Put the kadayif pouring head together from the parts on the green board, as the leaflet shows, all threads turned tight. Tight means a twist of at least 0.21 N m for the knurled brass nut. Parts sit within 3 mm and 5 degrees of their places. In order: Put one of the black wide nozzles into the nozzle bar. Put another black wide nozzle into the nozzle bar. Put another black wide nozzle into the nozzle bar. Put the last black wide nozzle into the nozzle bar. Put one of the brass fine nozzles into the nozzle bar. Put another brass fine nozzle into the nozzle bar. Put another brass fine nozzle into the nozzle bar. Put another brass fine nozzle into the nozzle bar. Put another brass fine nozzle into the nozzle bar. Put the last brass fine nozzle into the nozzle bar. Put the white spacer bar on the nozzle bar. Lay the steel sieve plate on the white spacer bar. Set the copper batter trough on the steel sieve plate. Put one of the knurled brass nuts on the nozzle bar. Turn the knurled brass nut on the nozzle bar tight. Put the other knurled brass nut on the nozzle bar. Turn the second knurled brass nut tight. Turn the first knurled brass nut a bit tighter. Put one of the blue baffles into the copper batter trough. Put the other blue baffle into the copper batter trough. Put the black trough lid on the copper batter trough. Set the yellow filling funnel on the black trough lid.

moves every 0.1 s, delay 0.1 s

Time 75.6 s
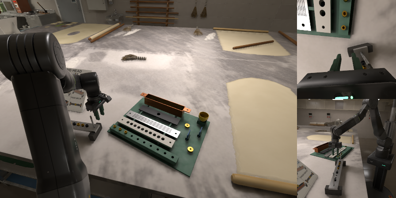C537 R437646399499600500463499407032e440530326

R552503494501506499500
R551504490501506500500
R549505484500506500500
R542507477500506499500
R531508469500505499500
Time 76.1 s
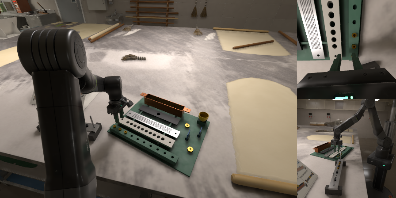C537 R464648393499600500453500412032e452528326

R519507468500504499500
R508504474500503500500
R501502484500502500500
hold
R500500498
